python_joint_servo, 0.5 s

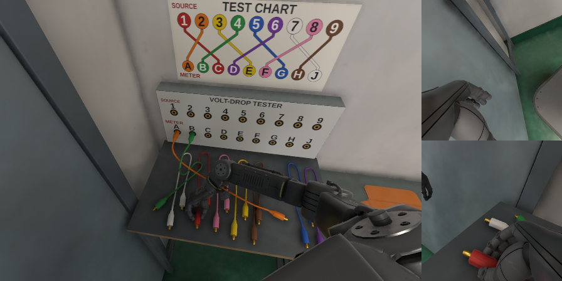R joints 24 35 -50 78 90 -60 -43, 402 -118 876, -41 20 -89, 44 90 0, 15, tips 13 26 104, 20 53 105, 5 54 105, -8 34 51, -18 34 46. L joints -52 5 0 115 0 -46 0, 123 222 793, -34 6 -94, -94 4 34, 81, tips 13 10 103, 18 -89 104, 3 -90 105, -11 -90 102, -24 -88 86. Torso joints 903. Base. Head -26 47. Camera 123 -35 1573, 61 -30 -73, -43 -90 0
right.servo_j([0.426, 0.609, -0.868, 1.360, 1.566, -1.055, -0.755])
right.gripper.move(0.015)
right.move_thumb(0.013, 0.026, 0.104)
right.move_index(0.020, 0.053, 0.105)
right.move_middle(0.005, 0.054, 0.105)
right.move_ring(-0.008, 0.034, 0.051)
right.move_little(-0.018, 0.034, 0.046)
left.servo_j([-0.906, 0.083, -0.001, 1.999, 0.002, -0.796, 0.006])
left.gripper.move(0.081)
left.move_thumb(0.013, 0.010, 0.103)
left.move_index(0.018, -0.089, 0.104)
left.move_middle(0.003, -0.090, 0.105)
left.move_ring(-0.011, -0.090, 0.102)
left.move_little(-0.024, -0.088, 0.086)
torso.move(0.903)
base.move(0.000, 0.000, 0.000)
head.move(-0.449, 0.820)

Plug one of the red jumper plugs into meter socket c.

right.servo_j([0.431, 0.643, -0.862, 1.436, 1.559, -1.069, -0.694])
right.gripper.move(0.001)
right.move_thumb(0.014, 0.036, 0.102)
right.move_index(0.019, 0.048, 0.103)
right.move_middle(0.005, 0.048, 0.103)
right.move_ring(-0.008, 0.034, 0.048)
right.move_little(-0.018, 0.034, 0.044)
